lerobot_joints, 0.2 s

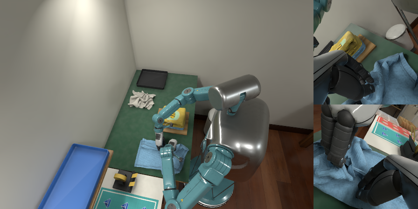R joints 71 1 -87 64 98 -60 -36, 404 111 20, -27 -6 -96, -9 100 -4, 4, tips 15 36 124, 21 55 125, 4 56 124. L joints 33 52 -50 130 67 -61 -22, 329 117 60, 1 -5 -100, -15 99 -5, 0, tips 15 -39 124, 22 -54 125, 4 -54 124. Torso joints 283. Base. Camera 168 592 1195, 30 -54 -78, -90 -42 -5
{"right_j1.pos": 71.0, "right_j2.pos": 0.9, "right_j3.pos": -86.8, "right_j4.pos": 64.4, "right_j5.pos": 97.6, "right_j6.pos": -59.6, "right_j7.pos": -36.4, "right_grip.pos": 4, "right_thumb_x.pos": 15.4, "right_thumb_y.pos": 36.5, "right_thumb_z.pos": 124.4, "right_index_x.pos": 21.0, "right_index_y.pos": 55.0, "right_index_z.pos": 125.4, "right_middle_x.pos": 4.1, "right_middle_y.pos": 55.8, "right_middle_z.pos": 124.3, "left_j1.pos": 33.5, "left_j2.pos": 52.3, "left_j3.pos": -50.2, "left_j4.pos": 130.4, "left_j5.pos": 66.7, "left_j6.pos": -61.1, "left_j7.pos": -22.4, "left_grip.pos": 0, "left_thumb_x.pos": 15.2, "left_thumb_y.pos": -39.4, "left_thumb_z.pos": 123.7, "left_index_x.pos": 21.7, "left_index_y.pos": -53.9, "left_index_z.pos": 125.1, "left_middle_x.pos": 4.1, "left_middle_y.pos": -54.3, "left_middle_z.pos": 123.9, "t1.pos": 282.8, "forward.pos": 0.0, "left.pos": 0.0, "turn_left.pos": 0.0}

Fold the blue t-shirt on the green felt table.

{"right_j1.pos": 70.9, "right_j2.pos": 0.9, "right_j3.pos": -86.9, "right_j4.pos": 64.1, "right_j5.pos": 97.5, "right_j6.pos": -59.7, "right_j7.pos": -36.5, "right_grip.pos": 6, "right_thumb_x.pos": 15.8, "right_thumb_y.pos": 36.6, "right_thumb_z.pos": 123.7, "right_index_x.pos": 21.0, "right_index_y.pos": 55.5, "right_index_z.pos": 125.0, "right_middle_x.pos": 4.0, "right_middle_y.pos": 57.5, "right_middle_z.pos": 124.8, "left_j1.pos": 32.4, "left_j2.pos": 54.0, "left_j3.pos": -49.3, "left_j4.pos": 131.5, "left_j5.pos": 66.9, "left_j6.pos": -59.7, "left_j7.pos": -22.0, "left_grip.pos": 0, "left_thumb_x.pos": 16.5, "left_thumb_y.pos": -53.0, "left_thumb_z.pos": 118.7, "left_index_x.pos": 20.5, "left_index_y.pos": -43.9, "left_index_z.pos": 121.1, "left_middle_x.pos": 4.3, "left_middle_y.pos": -51.9, "left_middle_z.pos": 122.8, "t1.pos": 282.6, "forward.pos": -0.2, "left.pos": 0.0, "turn_left.pos": 0.0}
